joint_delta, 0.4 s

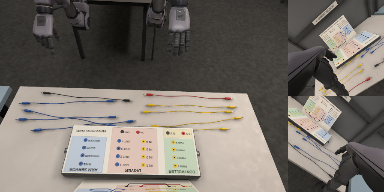R joints 35 3 113 3 -111 1, 555 -283 260, 0 0 -100, 100 0 0, 71, tips 15 -12 123, 26 105 125, 5 44 75, -11 40 66, -27 38 60. L joints 51 -8 99 -8 -113 -2, 608 222 342, 0 0 -100, -100 1 0, 96, tips 15 12 123, 26 -105 125, 5 -106 125, -16 -106 122, -40 -102 103. Torso joints 451. Base. Camera 1261 97 839, -61 3 -79, -1 100 4

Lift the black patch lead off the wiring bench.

R488520464500547525481t500515501i499486501m500499501r500501500l500500500 L517505414577540447480t500485501i499514501m500515500r501515500l502509504
